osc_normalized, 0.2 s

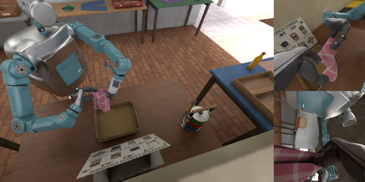R 439 -135 1074, 58 78 -24, -59 60 55, 0, tips 16 36 125, 21 50 125, 8 48 126. L 502 -82 1042, -44 21 -87, -22 92 33, 56, tips 15 -11 125, 21 -82 126, 4 -82 125. Base. Camera 824 -481 1664, -21 58 -79, 94 35 1

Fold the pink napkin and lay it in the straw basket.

[0.000, 0.000, 0.000, 0.000, 0.000, 0.000, 1.00, 0.000, 0.000, 0.000, 0.000, 0.000, 0.000, 0.000, 0.000, 0.000, -0.015, 0.008, -0.038, 0.000, 0.000, -0.014, -0.03, -0.001, -0.027, 0.000, 0.000, 0.019, 0.000, 0.000, 0.007, 0.000, 0.000, 0.000, 0.000]
